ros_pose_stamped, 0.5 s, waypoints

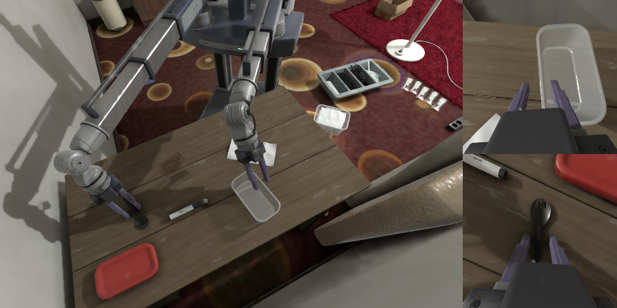R 943 -47 17, 16 34 -93, 90 -43 0, 33. L 731 329 44, 38 43 -82, 81 -59 7, 36. Camera 1003 370 696, -45 -22 -86, -33 94 -7
right_pose: {position: {x: 0.9428, y: -0.0471, z: 0.0169}, orientation: {x: -0.829, y: -0.526, z: -0.161, w: 0.102}}
right_gripper: {position: 0.0326}
left_pose: {position: {x: 0.7311, y: 0.3285, z: 0.0436}, orientation: {x: -0.844, y: -0.441, z: -0.284, w: 0.108}}
left_gripper: {position: 0.0356}

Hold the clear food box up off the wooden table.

right_pose: {position: {x: 0.9431, y: -0.0474, z: 0.0139}, orientation: {x: -0.829, y: -0.526, z: -0.161, w: 0.102}}
left_pose: {position: {x: 0.7309, y: 0.3283, z: 0.0410}, orientation: {x: -0.844, y: -0.441, z: -0.284, w: 0.109}}
